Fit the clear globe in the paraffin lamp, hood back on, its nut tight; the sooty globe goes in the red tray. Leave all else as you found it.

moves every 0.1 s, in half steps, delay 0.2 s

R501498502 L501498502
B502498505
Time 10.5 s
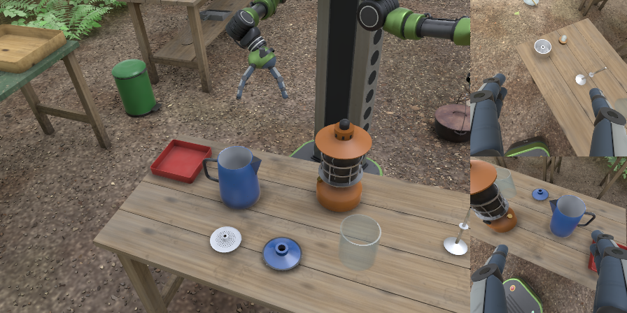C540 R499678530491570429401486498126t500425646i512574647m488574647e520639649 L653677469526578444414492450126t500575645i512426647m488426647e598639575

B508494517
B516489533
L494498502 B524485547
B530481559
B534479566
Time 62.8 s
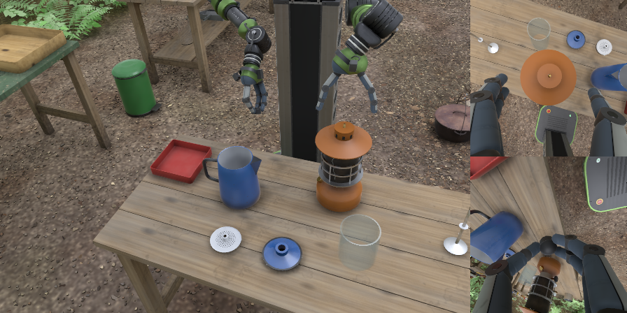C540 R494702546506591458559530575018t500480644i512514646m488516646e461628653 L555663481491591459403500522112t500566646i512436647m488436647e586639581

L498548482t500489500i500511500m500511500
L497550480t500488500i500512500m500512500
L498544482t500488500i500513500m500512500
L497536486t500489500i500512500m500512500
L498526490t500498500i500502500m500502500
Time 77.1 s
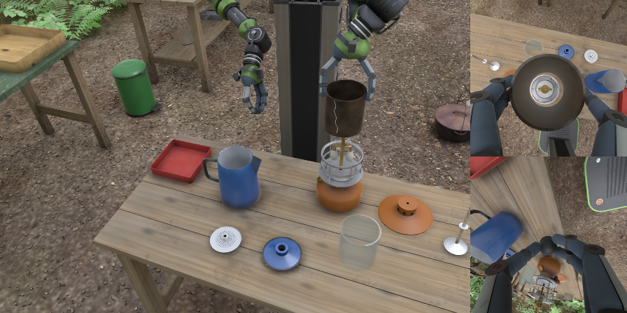C540 R494702545506591458559530575018t500480644i512514646m488515646e461628653 L551644477483587453406500533097t500557646i512443647m488443647e585639571

L385496553500526500500
L378512557500526500500
L376524558500524500500
L376530558501522502500
L378536556501520502500
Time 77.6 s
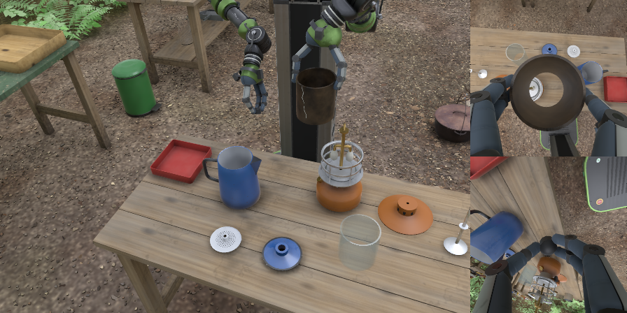C540 R493702545506591458559530575018t500480644i512514646m488515646e461628653 L529642486476587456412500548097t500557646i512443647m488443647e584639570

L378538556501518502500
L378540556499516503500
L378542556499516503500
L380544555501516502500
L379546553500516500500
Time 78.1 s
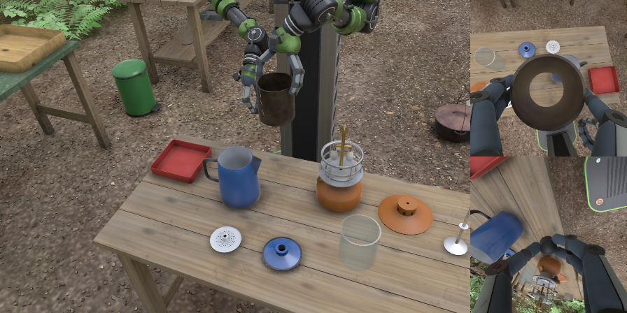C540 R493702545506591458559530575018t500480644i512514646m488515646e461628653 L503650497471587460419500559097t500557646i512443647m488443647e581639570

L379548553501514502500
L381550552501514502500
L381550552501514502500
L380550550499514503500
L380550550499512503500
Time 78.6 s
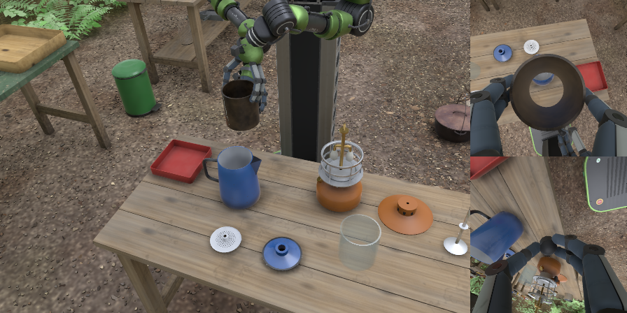C540 R493702546506591458559530575018t500480644i512514646m488515646e461628653 L475661508466587464427500568097t500557646i512443647m488443647e573638566

L380552550499512503500
L388550548500510500500
L397546544500510500500
L418536537500508500500
L439526526501506502500
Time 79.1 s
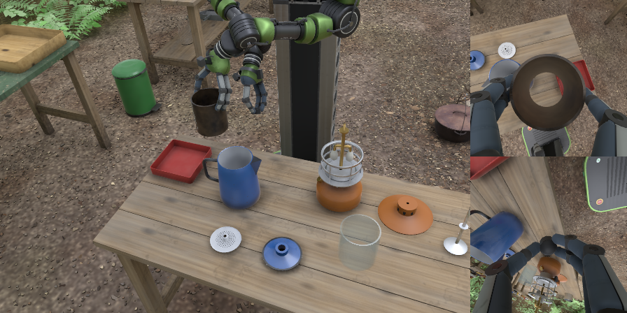C540 R493702546506591458559530575018t500480644i512514646m488515646e461628653 L453671517464587466432500573097t500557646i512443647m488443647e560634562

L464516518
hold
hold
hold
hold
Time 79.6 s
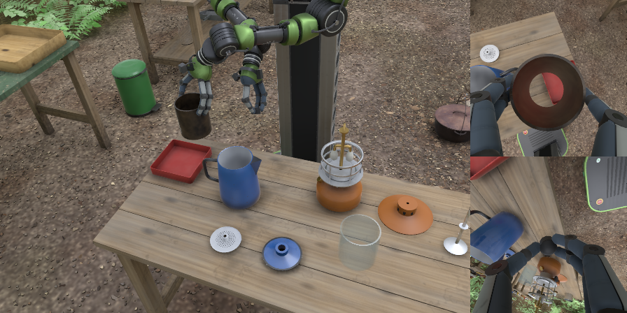C540 R493702546506591458559530575018t500480644i512514646m488515646e461628653 L442675522462587467434500575097t500557646i512443647m488443647e554632561

hold
hold
L504498499
hold
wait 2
R503500501
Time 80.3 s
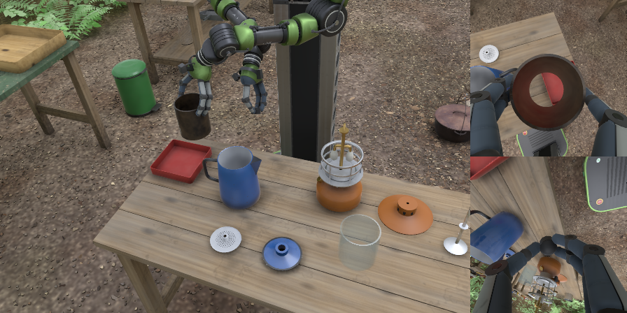C540 R493702546506591458559530575018t500480644i512514646m488515646e461628653 L442676521462587468434500575097t500557646i512443647m488443647e554632561

R503508501e500510500 L504506501e500510500
R503526501e500526500 L503522503e500526500
R503544501e502544499 L503544503e500542500
R503558501e501554497 L503558501e500552500
R503564501e501558497 L503562501e500556500
R503560501e501558497 L503558501e500556500
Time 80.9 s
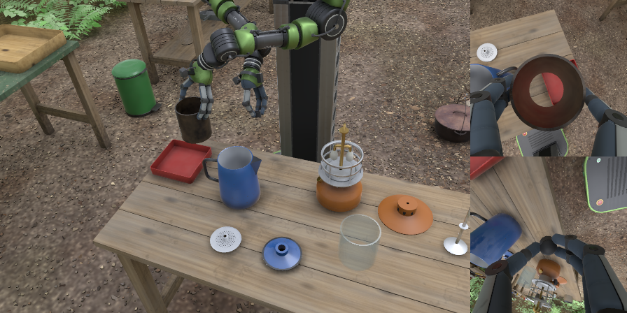C540 R493708546506591458559530575018t500480644i512514646m488515646e461634653 L442682522462587468434500575097t500557646i512443647m488443647e554638561

R503554501e500556500 L503552501e500556500
R503542501e499554503 L503540501e500556500
hold
R503510501 L503508501
hold
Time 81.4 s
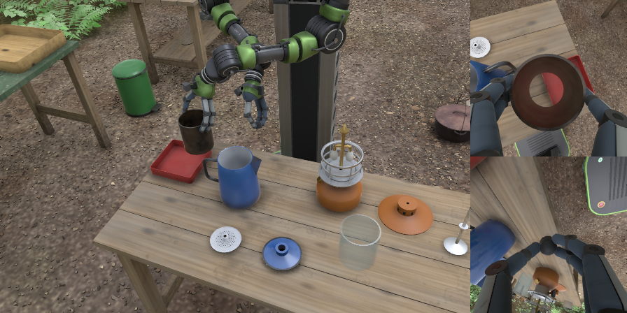C540 R493719546506591458559530575018t500480644i512514646m488515646e461645653 L442692521462587468434500575097t500557646i512443647m488443647e554649561

hold
L494502507
L480506509
L457516518
L436526523
L418534532
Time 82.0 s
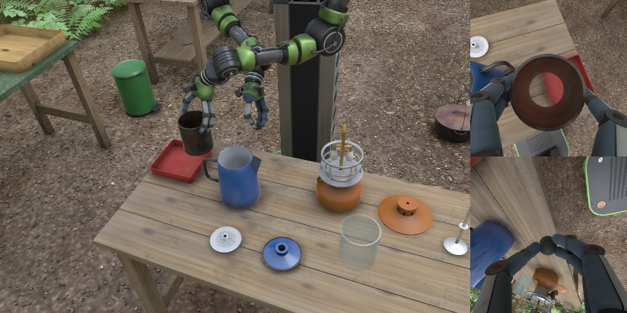C540 R493719546506591458559530575018t500480644i512514646m488515646e461645653 L440693522462587468434500575097t500557646i512443647m488443647e552648561

L414540534
L426540529
L446534522
L469524514
L488512507
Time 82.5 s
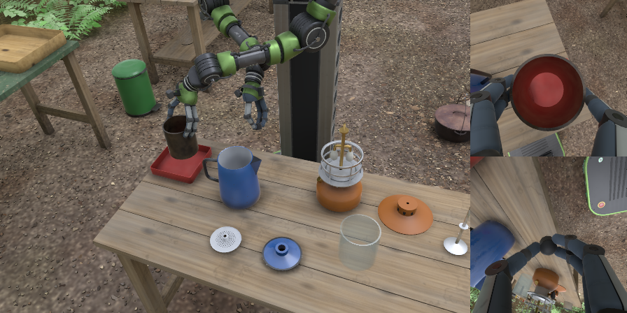C540 R493719546506591458559530575018t500480644i512514646m488515646e461645653 L424701528463587467434500575097t500557646i512443647m488443647e537641559

L498504505
hold
hold
L503498501
hold
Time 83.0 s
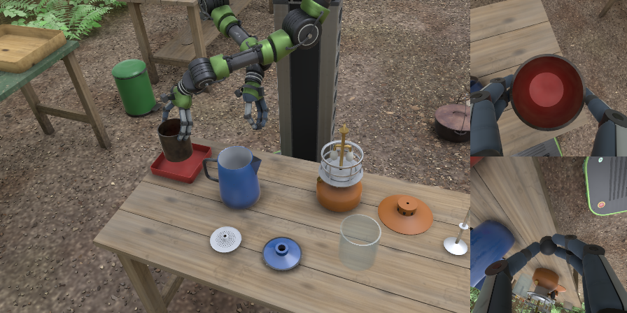C540 R493719546506591458559530575018t500480644i512514646m488515646e461645653 L421704529462587467434500575097t500557646i512443647m488443647e535640559

hold
L503504501
L503510501
L503522501
L501534502
L501544502
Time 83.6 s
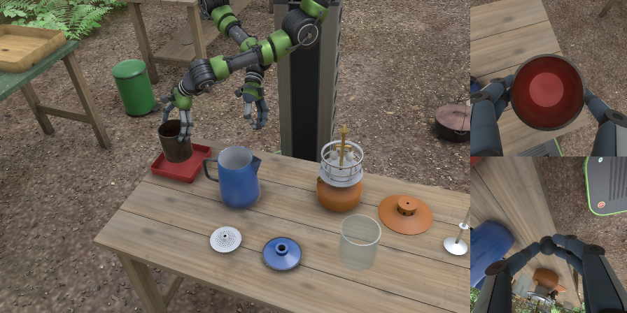C540 R493719546506591458559530575018t500480644i512514646m488515646e461645653 L421707529462587467434500575097t500557646i512443647m488443647e535639559

L501548502
L501544502
L503538501
L503528501
L503518501
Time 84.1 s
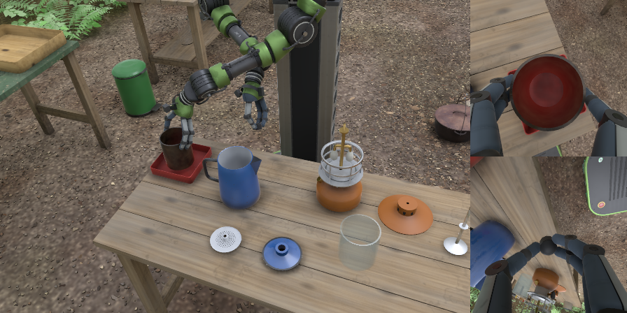C540 R493719546506591458559530575018t500480644i512514646m488515646e461645653 L421716529462587467434500575097t500557646i512443647m488443647e531636558

L503512501
hold
L503500501
hold
hold
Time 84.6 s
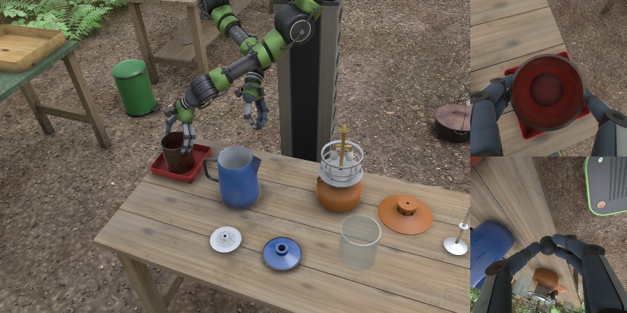C540 R493719546506591458559530575018t500480644i512514646m488515646e461645653 L421719529462587467434500575098t500558646i512443647m488442647e529635557

Lt500493501i500506501m500506501
Lt500499500i500500501m500500501
L505494502t500502500i500498500m500498500
L508488505t500503500i500498500m500498500
L514474510t500504500i500497500m500497500
L522458513t500508500i500493500m500493500
L538438512498496501500t500514500i500486500m500486500
L555420505497490499500t500512500
L572412488497482499500
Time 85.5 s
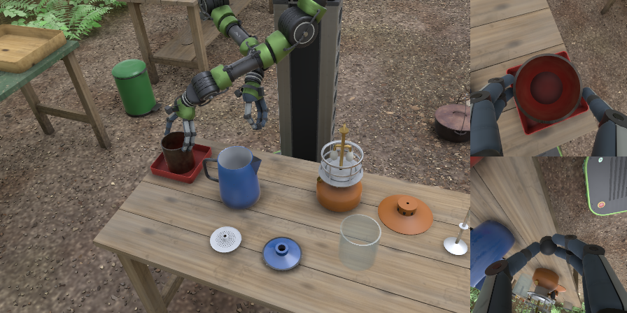C540 R493719546506591458559530575018t500480644i512514646m488515646e461645653 L424713530462587467434500575117t500568646i512433647m488433647e536640560

L585410471499476498500
L597418450499474498500t500501500
L603426437499474498500
L607436425499474498500
L608446418499476498500
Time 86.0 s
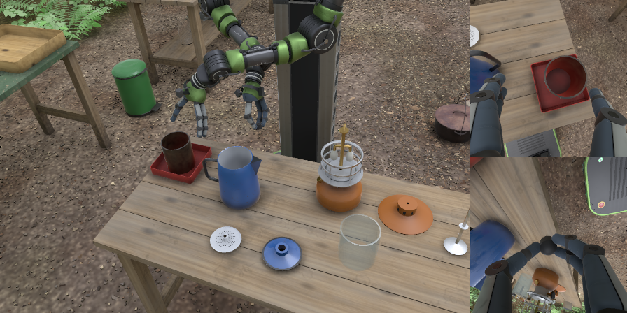C540 R493719546506591458559530575018t500480644i512514646m488515646e461645653 L441696524468587462424501565126t500575645i512426647m488426647e553649563

L609456413499476498500
L610466411499478498500
L609472409499480498500
L610478406499480498500
L610484404499482498500
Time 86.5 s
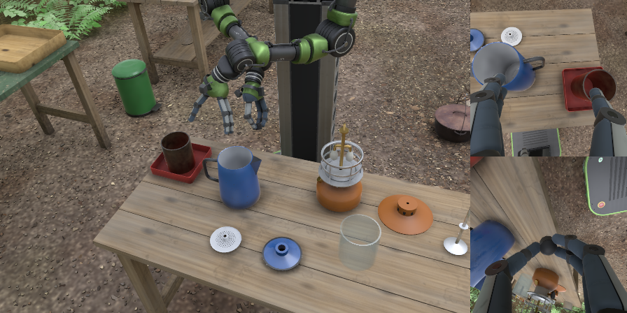C540 R493719546506591458559530575018t500480644i512514646m488515646e461645653 L461688508475587458415501553126t500575645i512426647m488426647e565653563

L609490402499482498500
L609496402502482499500
L607500403502482499500
L610504404502484499500
L610506404500484500500
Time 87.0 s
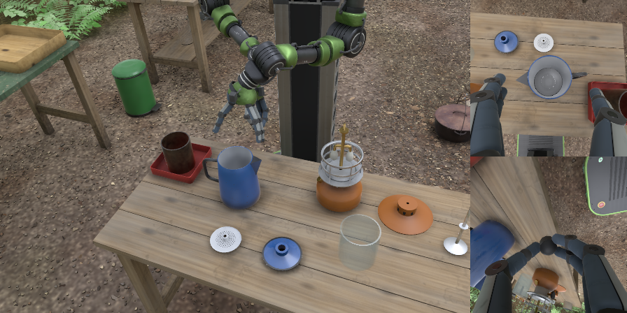C540 R493719546506591458559530575018t500480644i512514646m488515646e461645653 L483685488481588456409501541126t500575645i512426647m488426647e572654562

L610510404500486500500
L608514405500486500500
L609518407499486498500
L609522407499486498500
L611524408500486500500
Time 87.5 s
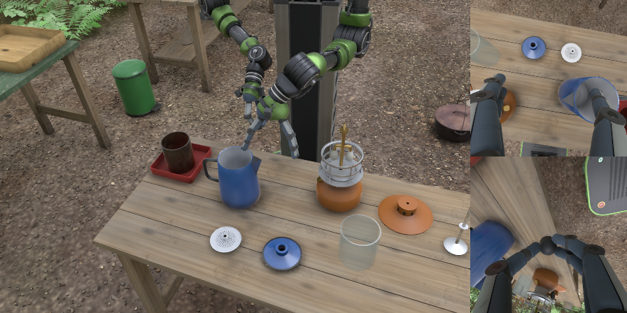C540 R493719545506591458559530575018t500480644i512514646m488515646e461645653 L505687468485588455405501532126t500575645i512426647m488426647e576654559

L611526408500486500500
L610530411500486500500
L611534413500486500500
L611536414500486500500
L610540417500486500500
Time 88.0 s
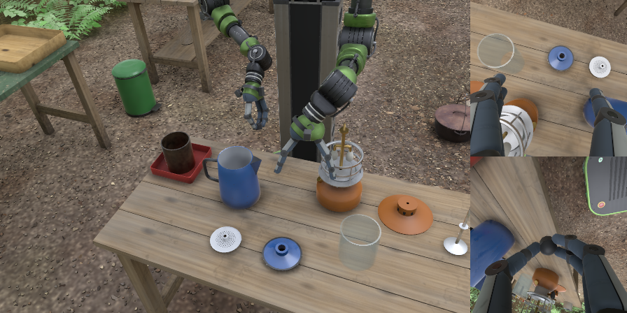C540 R493719545506591458559530575018t500480644i512514646m488515646e461645653 L528693449490588454403501523126t500575645i512426647m488426647e578653551

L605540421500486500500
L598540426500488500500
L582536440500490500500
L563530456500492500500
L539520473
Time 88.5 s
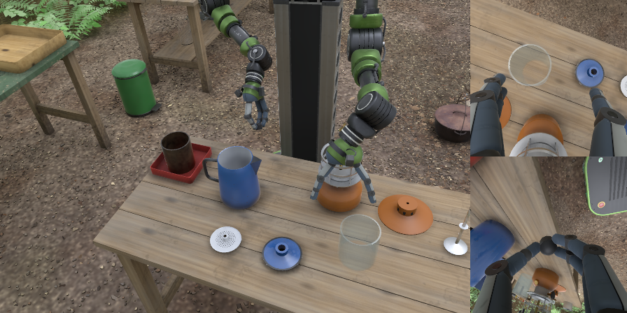C540 R494719545506591458559530575018t500480644i512514646m488515646e461645653 L549702432494588454401500513126t500575645i512426647m488426647e582649540

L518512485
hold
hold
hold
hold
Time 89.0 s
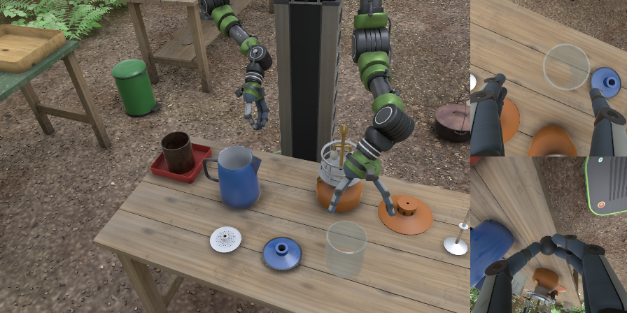C540 R494719545506591458559530575018t500480644i512514646m488515646e461645653 L556705427495588454401500511126t500575645i512426647m488426647e583648536

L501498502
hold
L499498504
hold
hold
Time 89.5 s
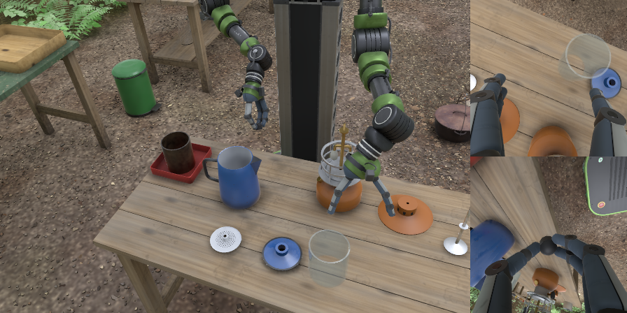C540 R494719545506591458559530575018t500480644i512514646m488515646e461645653 L556705427495588454401500511126t500575645i512426647m488426647e583648536

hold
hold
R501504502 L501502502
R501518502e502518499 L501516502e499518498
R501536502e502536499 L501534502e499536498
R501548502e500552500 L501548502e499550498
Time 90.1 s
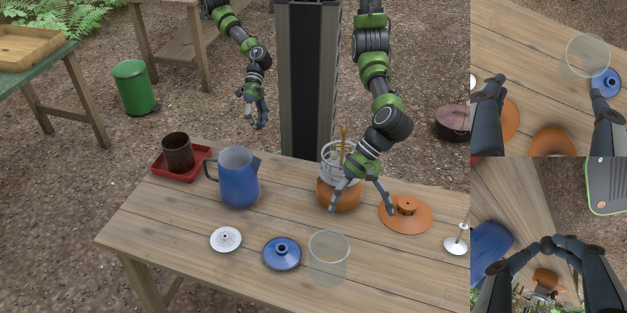C540 R494721546506591458559530575018t500480644i512514646m488515646e461646653 L556707427495588454401500511126t500575645i512426647m488426647e583648537

R501550502e501554502 L500550500e500554500
R501540502e501546502 L500540500e500546500
hold
hold
hold
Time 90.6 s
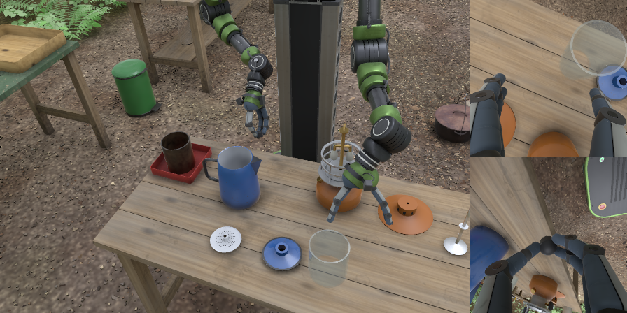C540 R494729545506591458559530575018t500480644i512514646m488515646e461655653 L556715427495588454401500511126t500575645i512426647m488426647e583658537

hold
L491490503
L477480502500502500500
L454464496500504500500
L433452486
L417446471
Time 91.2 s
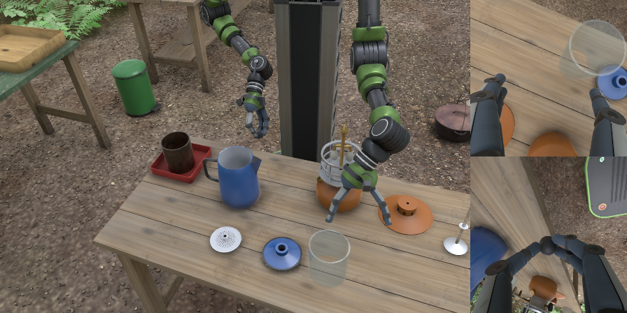C540 R494729546506591458559530575018t500480644i512514646m488515646e461655653 L554714427495588454401500511126t500575645i512426647m488426647e582658536

L410450458500502500500
L420468455
L436484459
L462496471
L482500485
